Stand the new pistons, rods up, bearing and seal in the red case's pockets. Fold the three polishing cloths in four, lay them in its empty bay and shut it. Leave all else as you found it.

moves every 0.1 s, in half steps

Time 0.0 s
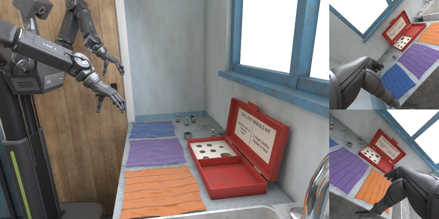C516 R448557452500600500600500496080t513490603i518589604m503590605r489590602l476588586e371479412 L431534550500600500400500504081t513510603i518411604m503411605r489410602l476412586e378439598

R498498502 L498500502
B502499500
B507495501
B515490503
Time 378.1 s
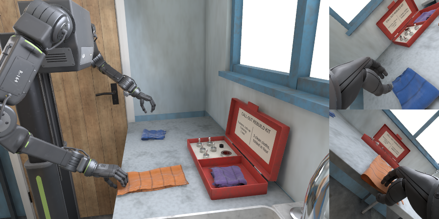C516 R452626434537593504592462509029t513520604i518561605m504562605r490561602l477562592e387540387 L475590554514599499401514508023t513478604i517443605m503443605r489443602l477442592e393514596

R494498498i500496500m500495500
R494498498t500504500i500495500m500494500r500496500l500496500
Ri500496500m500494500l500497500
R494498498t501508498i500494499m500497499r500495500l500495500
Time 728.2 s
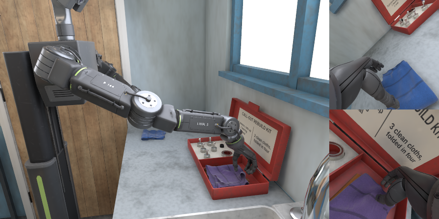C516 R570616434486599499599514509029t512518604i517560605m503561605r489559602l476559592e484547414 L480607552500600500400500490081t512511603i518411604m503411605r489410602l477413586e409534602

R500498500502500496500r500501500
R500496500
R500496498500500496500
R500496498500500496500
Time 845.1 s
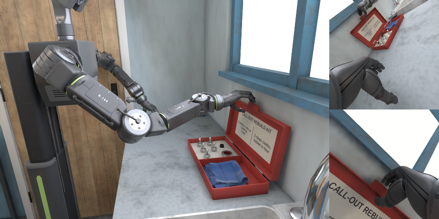C516 R584562466582557508557418506039t512513605i518566605m503566605r489566602l477568592e474561416 L477603552505600497413506549072t513503604i517418605m504418605r490418602l476418589e408519605

R516498499
R514500499500500506500
R510502497499500512500
R506504498497500520500
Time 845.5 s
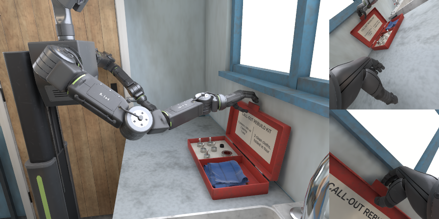C516 R586563466581559508558419506039t512513605i518566605m503566605r489566602l477568592e476559418 L477603552505600497413506549072t513503604i517418605m504418605r490418602l476418589e408519605

R502504496497500524500
R498506498497500526500
R498506498497500528500e521468489
R498506498497500528500
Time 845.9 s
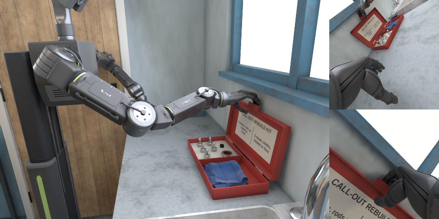C516 R587564466570571507570429507039t512513605i518566605m503566605r489566602l477568592e479555416 L477603552505600497413506549072t513503604i517418605m504418605r490418602l476418589e408519605

R498504496497500526500
R498502498
hold
hold
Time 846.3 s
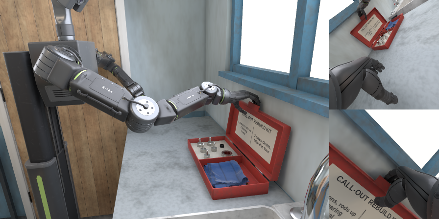C516 R586565466562578506578438507039t512513605i518566605m503566605r489566602l477568592e481551415 L477603552505600497413506549072t513503604i517418605m504418605r490418602l476418589e408519605

R498500498500500502500
hold
hold
hold
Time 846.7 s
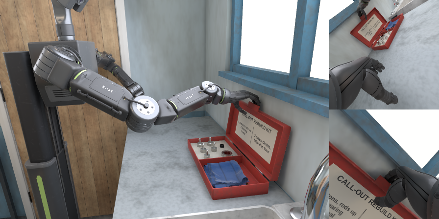C516 R586566466561579506579439508039t512513605i518566605m503566605r489566602l477569592e481551415 L477603552505600497413506549072t513503604i517418605m504418605r490418602l476418589e408519605

R494500496500500504500i500499500r500499500l501498500
R490500497500500508500
R486498495499500512500
R484494495499500514500t500501500r500499500
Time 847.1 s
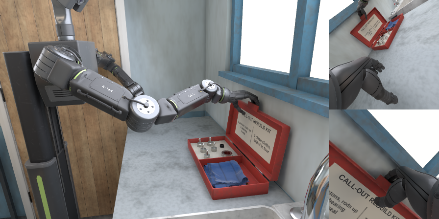C516 R585566466557582505581442508039t513513605i518565605m503566605r489565602l477569591e482550415 L477603552505600497413506549072t513503604i517418605m504418605r490418602l476418589e408519605

R484492497499500516500t500506500i500497500m500499500l500498501
R484492497499500518500t501512498i500494499m500497499r500498500
R486492497499500520500t502521495i500489498m500494499r500495500
R486490497499500520500t502518495i500490498l500499500
